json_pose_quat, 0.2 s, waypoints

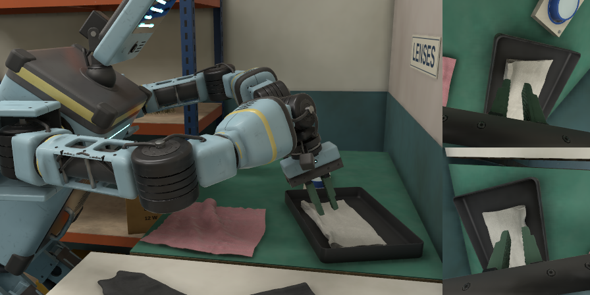R 663 -164 890, 35 3 -94, -92 -18 -35, 20. L 627 26 890, 36 1 -93, 92 18 35, 20. Base. Camera 541 -1067 1245, -10 96 -25, 100 10 -2
{"right": {"position": [0.663, -0.164, 0.890], "rotation": [0.126, -0.757, 0.628, -0.127], "gripper": 0.020}, "left": {"position": [0.627, 0.026, 0.890], "rotation": [0.137, 0.628, 0.757, 0.117], "gripper": 0.020}, "base": [0.000, 0.000, 0.000]}

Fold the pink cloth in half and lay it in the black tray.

{"right": {"position": [0.663, -0.164, 0.904], "rotation": [0.129, -0.757, 0.628, -0.130]}, "left": {"position": [0.627, 0.025, 0.904], "rotation": [0.140, 0.628, 0.756, 0.120]}}
